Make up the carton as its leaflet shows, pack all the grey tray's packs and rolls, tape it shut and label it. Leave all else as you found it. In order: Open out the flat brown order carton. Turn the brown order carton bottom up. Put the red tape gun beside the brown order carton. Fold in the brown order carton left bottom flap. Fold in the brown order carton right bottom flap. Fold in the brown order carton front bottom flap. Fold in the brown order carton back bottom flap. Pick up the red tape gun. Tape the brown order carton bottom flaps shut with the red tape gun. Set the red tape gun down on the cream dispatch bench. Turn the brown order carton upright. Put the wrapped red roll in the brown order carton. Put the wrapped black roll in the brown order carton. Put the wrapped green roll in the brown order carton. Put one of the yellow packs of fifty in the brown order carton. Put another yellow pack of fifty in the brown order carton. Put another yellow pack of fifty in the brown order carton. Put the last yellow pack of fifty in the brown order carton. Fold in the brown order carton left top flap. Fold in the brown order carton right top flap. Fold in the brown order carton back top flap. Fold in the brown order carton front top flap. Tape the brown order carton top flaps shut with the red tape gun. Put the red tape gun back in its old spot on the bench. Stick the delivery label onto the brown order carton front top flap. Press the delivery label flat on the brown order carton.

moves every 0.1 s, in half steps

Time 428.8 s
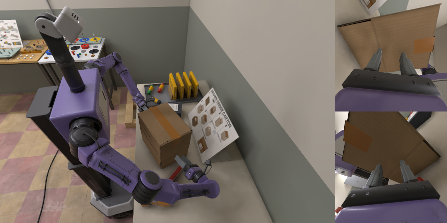C546 R517702360440511579561570536049e482649302 L474702433551500414471406483050e403646526

R482498539498494501500e500500500 L514500462501496498500
R478498544e499498496 L517498457
R483498533 L514498469
R486498521 L512498478
R490498514 L510498484
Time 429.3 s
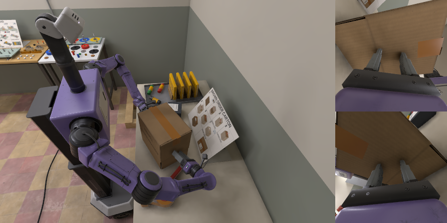C546 R513702368438512577560571537049e482648302 L477702425553500415470406482050e407650524

R494498509 L506498491
R494494509502498499500 L506494493
R494482509505498495500 L505482495505498495500
R492468508510496486500 L505468495510498486500
R492456508517494467500 L505456495520498470500
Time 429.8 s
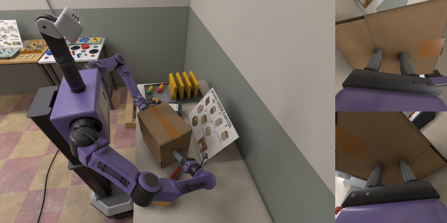C546 R513699368440513579563568537050e481646299 L477699425552500415467408480051e407649524

R492452506526492449500 L505452495529500454500
R492458506532492440500 L505458495536500443500
R492468506533494436500 L505468495539498440500
R492482506535494437500 L505480495539498438500
R492490508537496437500e475502471 L505488495537498437500
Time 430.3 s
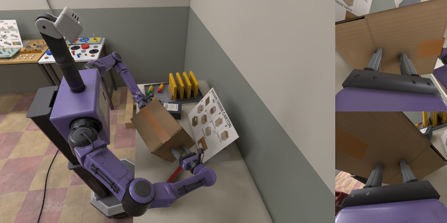C546 R513691368445522581583524550050e476640291 L477691425552500414433438460051e403646526

R492498508537496437500e472510472 L505494495537498437500
R492500508539498438500 L505496495537498437500
R492502508540496440500 L506498493537498437500e492516498
R492502508540496440500 L506498493537500437500e493520496
R492502508542496441500 L507498496537500437500e495516497
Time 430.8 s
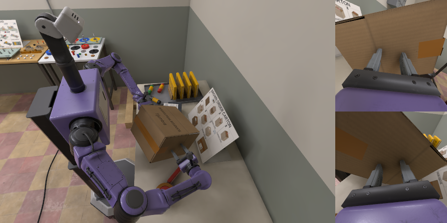C546 R513691368456520587581467549050e470643285 L477691425552500414415491449051e401648525

R492502508542494441500 L505498495537500437500
R492504508544492443500 L506498493535500439500
R492504508544490443500 L504498493535500439500
R492504508544490443500 L504496493535500439500
R493502511542488443500 L503496495535500437500
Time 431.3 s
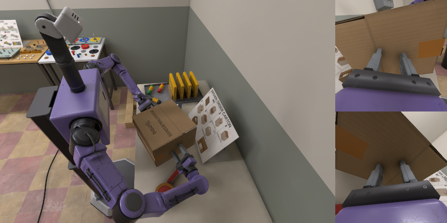C546 R513691367458508591553421531050e469647285 L478692425552501414424546454051e399650525

R493502511540486442500 L503498495535502437500
R494502509540484440500 L504498493535502437500
R494504509540484440500 L504498493535502439500
R494504509539484440500e510526523 L502498492535502439500
R494504509535484439500 L502498492535502439500
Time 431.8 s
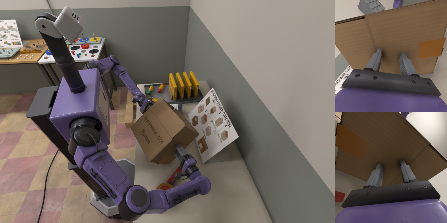C546 R512691368450500587508400504049e472652290 L478692425552501415457587475051e398652525

R494504507533484438500 L502500492535502439500
R497510505533486438500 L502506492535502439500
R497518505531486436500 L502514492537504439500
R496528507531486436500 L502526492537504439500
R494538507529486437500 L502534492536502441500
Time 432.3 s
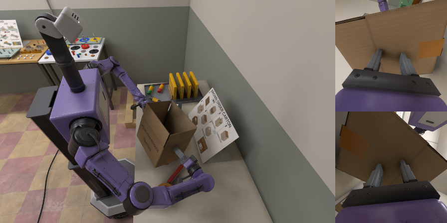C546 R512694367442504581461411476049e474655295 L478695425551500414504600502050e397655524

R494544507522490448500 L502542492529502452500
R495542505516494461500 L502542492522502464500
R500530500508496477500e499516510 L496528499514502479500
R505516489503498488500 L492512508
R515504473 L482502528
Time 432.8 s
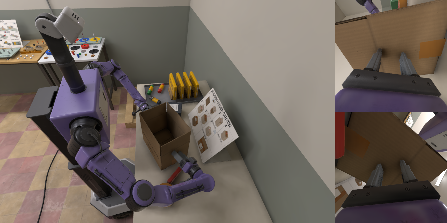C546 R513702367440511579440429464049e475659298 L478702425551499414530594517050e397659522

R523500459 L474500543
R519500468 L479500534
R510500484 L490500516
hold
hold
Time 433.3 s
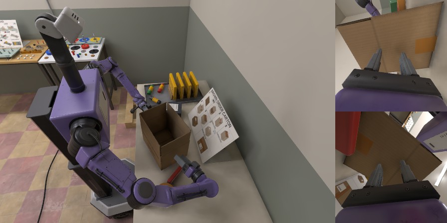C546 R516702361440512579439429464049e476658299 L474702431551500414530594517050e393655524

hold
R498500499
hold
L501502521510510494500
L502504556526526486500
L503508592541540478500
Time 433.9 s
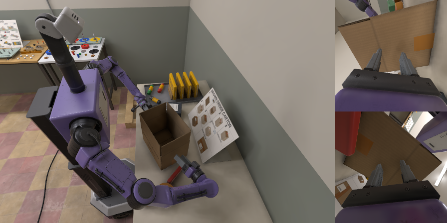C546 R516702361440512579439429464049e476658299 L474702435545503411535591521050e394653525

L503510608548546475500e505456512
L501514614552548474496
L501514614552548474500
L503514616552550474500
L504512617552550474500
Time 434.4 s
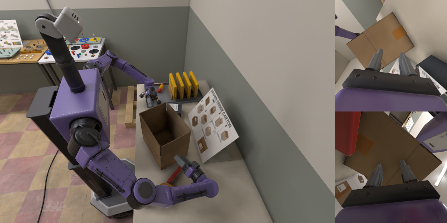C546 R516702361440512579439429464049e476658299 L475705460514534407563570535046e396644527

L506512619552550474500
L506512619550548474500
L505512621550548474500
L507512622550550474500
L509512624552550474500e526490496
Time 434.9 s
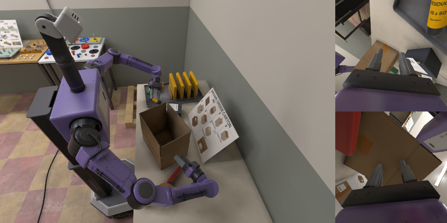C546 R516702361440512579439429464049e476658299 L476708488492567426587540528046e402640527

L509510624552550474500e515490498
L511510625552548474500e511492499
L513508625551550472500
L515506626551550472500
L514506628553550472500
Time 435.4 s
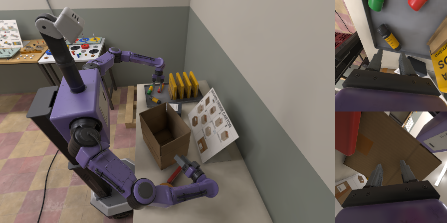C546 R516702361440512579439429464049e476658299 L479710514488590459599516505046e405638527

L516506628552548474500
L516504628552548474500
L514502603543540478500
L507500560526524486500
L503500521510510494500
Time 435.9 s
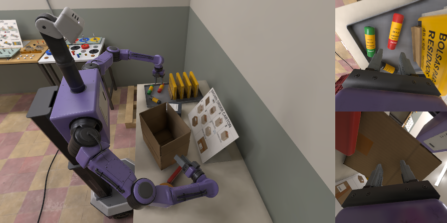C546 R516702361440512579439429464049e476658299 L482711542499600499596501472046e402636527

L501500502
hold
hold
hold
hold
hold
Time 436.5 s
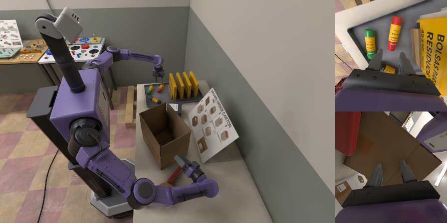C546 R516702361440512579439429464049e476658299 L482711542500600500596500471046e402636527

L503536495e509520496
L506570491
L506592493
L504586499
L500568500
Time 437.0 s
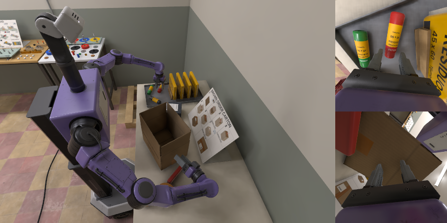C546 R516702361440512579439429464049e476658299 L484727541499600500596501471046e406641526

L498548499
L498528499
L500516500
hold
hold
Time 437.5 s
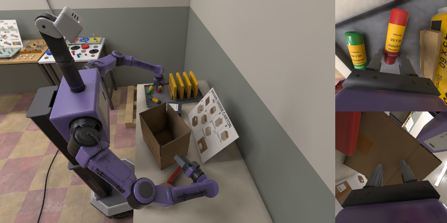C546 R516702361440512579439429464049e476658299 L483732541500600500596500471046e408644525

hold
L500498500501500498484
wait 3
L500500500500500500497
hold
hold
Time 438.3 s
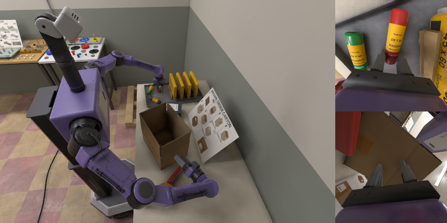C546 R516702361440512579439429464049e476658299 L483732541501600500596499471033e408644525

L499488498499500502500
L499472498
L500450500
L500432492499502502500
L497418456488506513500
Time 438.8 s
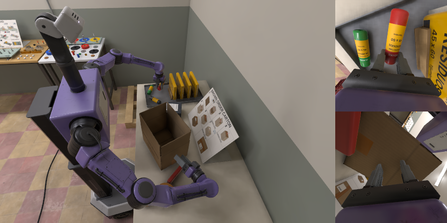C546 R516702361440512579439429464049e476658299 L483723540499600499595501470033e406641526

L491412415475512524500e513482499
L490408390467518533500e531486494
L489406383467524533500
L489404383468530529500
L489404385471532525500
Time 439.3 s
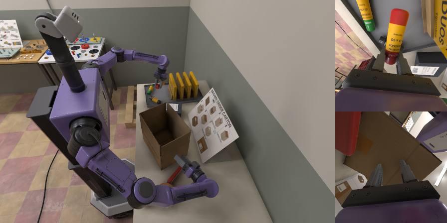C546 R516702361440512579439429464049e476658300 L481704518477595480589512456033e411636525

L489404385472532521500
L491406386475532518500
L493410384479528515500
L496412383484522512500e535470484
L498416382491514510500e542470480
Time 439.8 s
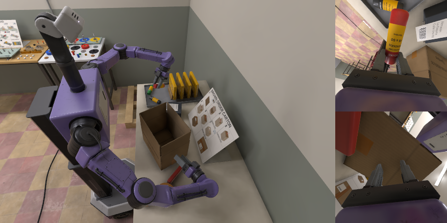C546 R516702361440512579439429464049e476658300 L479682492460587472574513435033e419628522

L500418380497508510500
L503422379504502509500
L505428377510494509500
L510432376516486508500
L512436375523478508500e557448447
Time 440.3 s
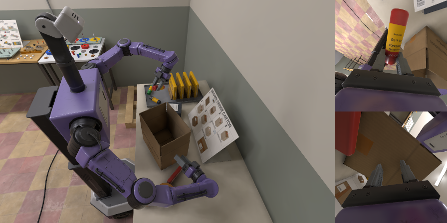C546 R516702361440512579439429464049e476658299 L480664462454585477574523437033e430618515

L513442373528468505500
L513450371531460502500
L516462368533450500500
L519476364534442497500e546448419
L522492363533436494500e543456416
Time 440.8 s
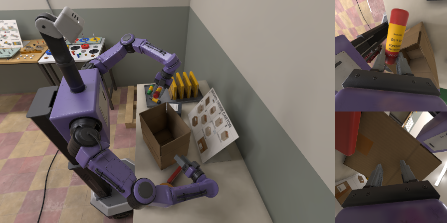C546 R516702361440512579439429464049e476658299 L484655432460590484590536476033e442604498

L521504365531434492500e537460413
L520514367528432489500e532460409
L522520369526430486500e527464404
L520532375525430484500
L520538385525434484500
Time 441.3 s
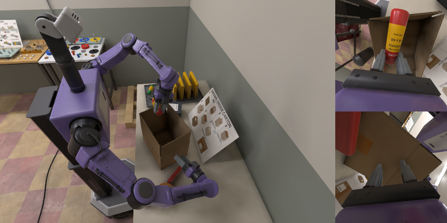C546 R516702361440512579439429464049e476658299 L488659402476596488590527534033e450595476

R500500500 L512530424515454490500
L507514465506478493500
hold
hold
hold
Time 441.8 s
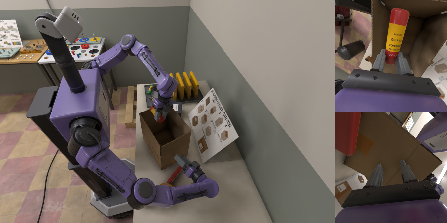C546 R516702361440512579439429464049e476658299 L490662395482598490585521549033e451593467

hold
hold
hold
L499542502500498500500
L501586502e521538499
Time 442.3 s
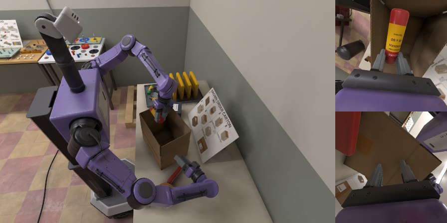C546 R516702361440512579439429464049e476658299 L490666395482598490585521549033e451593467

L501618502e529554499
L502622501e528556497
L500624500e527558493
L498624501e524558488
L498622501e522562485
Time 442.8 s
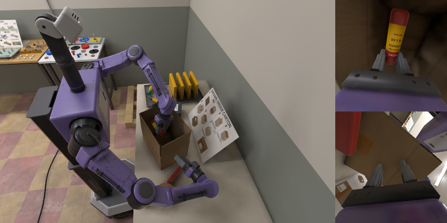C546 R516702361440512579439429464049e476658299 L490692395481598490584521549033e457606466

L497620503e521564485
L491616504e515560490
L482608506e513556491
L473602507e510554492
L471594509
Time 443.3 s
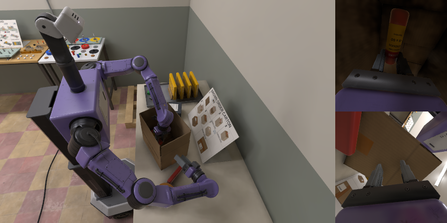C546 R516702361440512579439429464049e476658299 L486721396482598490585521549033e461620463

L478576507
L489554503
L498530501
L500516500502500501511
L500506500
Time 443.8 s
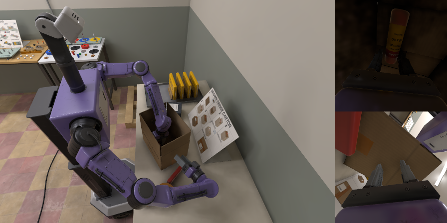C546 R516702361440512579439429464049e476658299 L484731396482598490585521549044e462627461

hold
hold
hold
hold
hold
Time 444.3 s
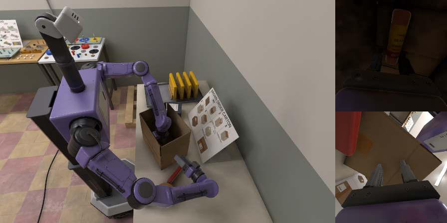C546 R516702361440512579439429464049e476658300 L484731396482598490585521549044e462627461

L502472501498500499500
L506442500
L519408497e493450517
L529390493e493450511
L529376493e488442513
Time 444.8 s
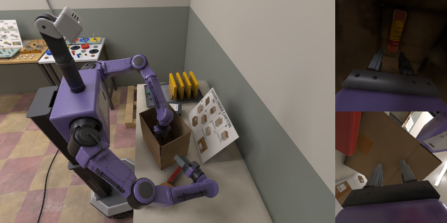C546 R516702361440512579439429464049e476658299 L487717396482598489585521549044e461619463

L520372493e484436512
L509370496e480432513
L504368499e478432513
L500368500e477436510
L500368500e472438511
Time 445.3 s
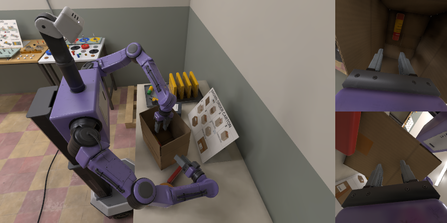C546 R516702361440512579439429464049e476658299 L490684395482598489585521549044e456604467

L498370499e471442507
L498374508500500500503e470446511
L491402549502496499500
L483436597503492497500
L478470631503488497500e443470605
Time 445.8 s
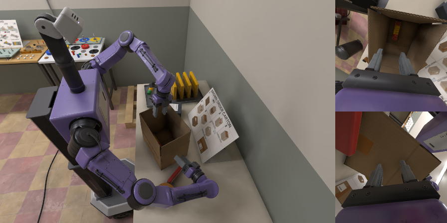C546 R516702361440511579439429464049e476658299 L488661405485598490583518552047e448591474

L476490645503488497500e440486610
L476512645505488497500e439500606
L476530640507488498500e437510599
L476550632507488498500e439522591
L477562628505488497500e440532586
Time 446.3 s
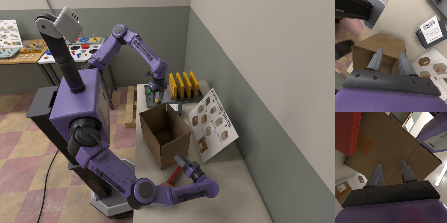C546 R516702361440512579439429464049e476658299 L483665437489599491578514561047e433591498

L479572627505488495500e442540580
L479576627505488495500e441544574
L478578624507488496500e439548569
L478578622505488495500
L478578622505488495500
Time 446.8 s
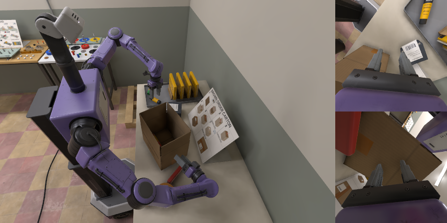C546 R516702361440512579439429464049e476658299 L479682466494600494573509568047e419601516

L478578624505488497500
L476578624507488498500e435558543
L478578624507488496500
L478578624507486496500
L478578624505486495500
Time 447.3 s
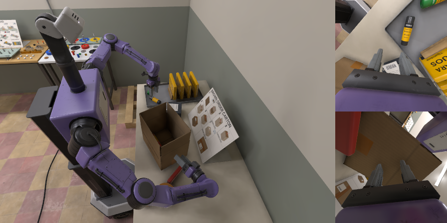C546 R516702361440512579439429464049e476658299 L474699494497600497565504576047e404614525

L478578624505488495500
L477574618505490495500
L483552582505492497500
hold
L497506510
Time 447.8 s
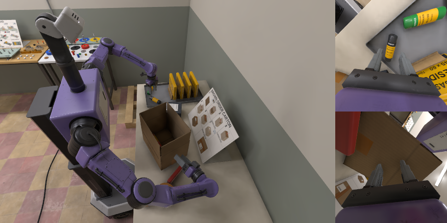C546 R516702361440512579439429464049e476658299 L470711513500600499560501580047e395622528

hold
hold
hold
hold
hold
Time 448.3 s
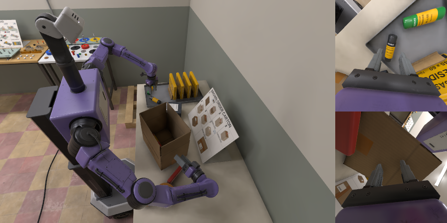C546 R516702361440512579439429464049e476658299 L470711513500600499560500580047e395622528

L502534499502502501500e515506500
L505570497502504501500
L502590499
L502586501
L500568500
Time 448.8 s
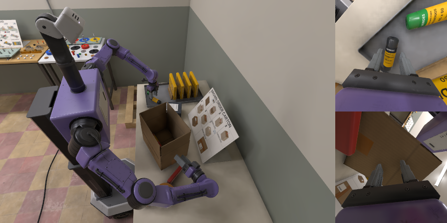C546 R516702361440512579439429464049e476658299 L471727513499600500562500579047e403624527

L498550499
L500528500
L500516500
hold
hold
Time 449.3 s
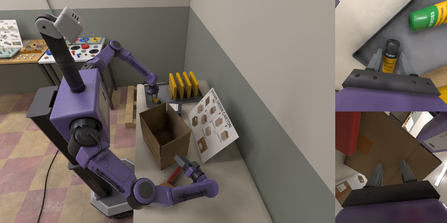C546 R516702361440512579439429464049e476658299 L471732513500600500562500579047e407625526

hold
L498500499500500500483
hold
hold
L500500500
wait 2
L500488500
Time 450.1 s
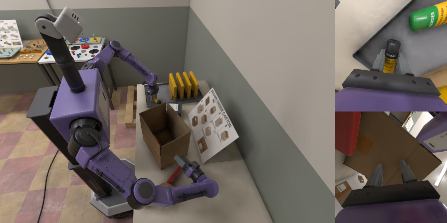C546 R516702361440512579439429464049e476658299 L471732513500600500562500579033e407625526

L500474500
L500450500e469494506
L500432494
L507416465
L514410429
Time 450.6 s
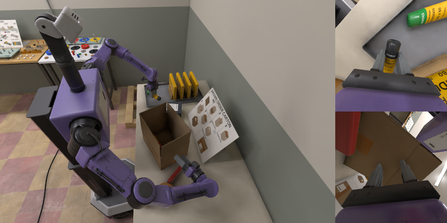C546 R516702361440512579439429464049e476658299 L471718509500600500562500579033e401623527

L521406404498494499500
L523406396495486497500
L522404394493478496500e520462489
L521406396491472496500
L521406396488472497500
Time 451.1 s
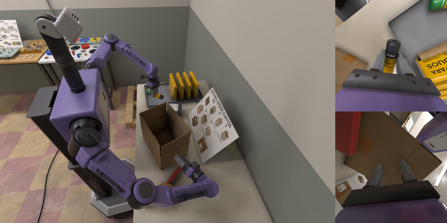C546 R516702361440512579439429464049e476658299 L476697486503600496550501587033e404614525

L523406396488472497500
L524404395490476497500
L522404394492480498500e541440463
L519404395492488500500e542442459
L519406395491492502500e543444453
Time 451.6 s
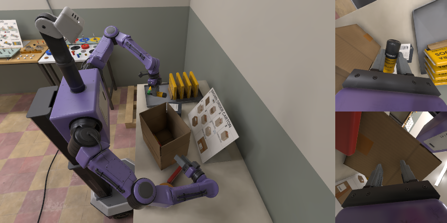C546 R516702361440512579439429464049e476658299 L481675462506599491536506593033e413600518

L522410394493500502500e547444446
L523414390493506504500
L523430382495512505500
L525448372495518505500e570466421
L525470366496526507500e580482416
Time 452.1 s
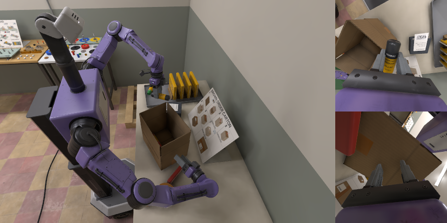C546 R516702361440512579439429464049e476658299 L487658435501599487542511590033e426588503

L525486364496532507500e586496409
L526496362496536507500e586508403
L526500362496542507500e583518396
L526502362496548507500e579530388
L526508362496552507500e573540381
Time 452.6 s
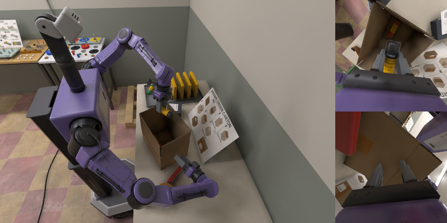C546 R516702361440512579439429464049e476658299 L492657404490599487568516572033e445589479

L525520366496554507500e566554375
L522530376496552507500e553560375
L514526415497536505500
L506514460498518501500
hold
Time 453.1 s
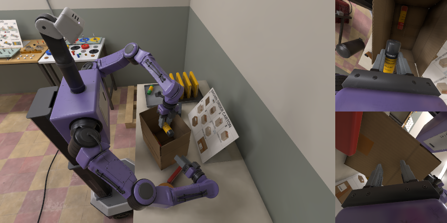C546 R516702361440512579439429464049e476658299 L496662384481598490584521549033e455599456

hold
hold
hold
hold
L502546501
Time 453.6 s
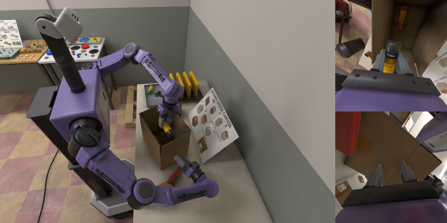C546 R516702361440512579439429464049e476658299 L496662384482598490585521549033e455599456

L503590503
L501620504e522554502
L503622503e522562502
L501622502
L500622500
